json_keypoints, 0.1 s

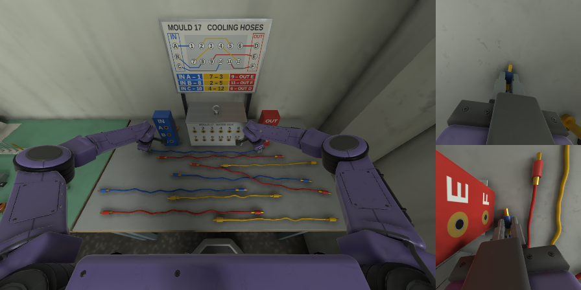R 618 -233 868, 17 -36 -92, -96 -26 -8, 15. L 619 406 868, 18 37 -91, 98 -16 13, 15. Base. Head 0 52. Camera 123 0 1537, 62 0 -79, 0 -100 0
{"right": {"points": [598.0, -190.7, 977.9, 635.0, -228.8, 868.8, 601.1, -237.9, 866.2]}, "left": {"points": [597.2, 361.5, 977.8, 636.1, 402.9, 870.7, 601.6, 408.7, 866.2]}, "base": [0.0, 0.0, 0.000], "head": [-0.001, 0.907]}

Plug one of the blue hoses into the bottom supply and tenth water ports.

{"right": {"points": [598.3, -190.0, 977.8, 627.8, -229.7, 868.1, 608.6, -234.9, 866.6]}, "left": {"points": [597.6, 361.0, 976.8, 628.9, 403.2, 868.5, 609.3, 406.5, 866.0]}, "head": [0.002, 0.905]}
